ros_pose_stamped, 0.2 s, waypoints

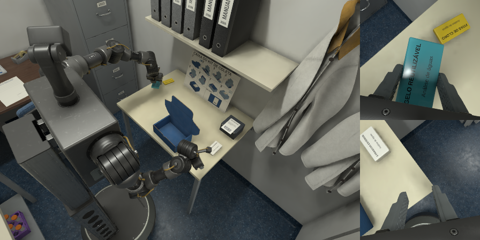R 455 -298 135, 39 -14 -91, -34 -94 0, 40. L 698 409 90, 32 26 -91, 63 -78 0, 57. Base. Camera -15 -596 1138, 45 45 -77, 75 -65 5
right_pose: {position: {x: 0.4550, y: -0.2978, z: 0.1354}, orientation: {x: 0.962, y: -0.169, z: 0.211, w: 0.038}}
right_gripper: {position: 0.0405}
left_pose: {position: {x: 0.6980, y: 0.4088, z: 0.0901}, orientation: {x: -0.922, y: -0.326, z: -0.199, w: 0.069}}
left_gripper: {position: 0.0571}
base: {forward: 0.0000, left: 0.0000, turn_left: 0.000}

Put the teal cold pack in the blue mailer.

right_pose: {position: {x: 0.4549, y: -0.2982, z: 0.1353}, orientation: {x: 0.962, y: -0.169, z: 0.211, w: 0.038}}
left_pose: {position: {x: 0.6982, y: 0.4089, z: 0.1308}, orientation: {x: -0.921, y: -0.328, z: -0.197, w: 0.069}}
left_gripper: {position: 0.0473}
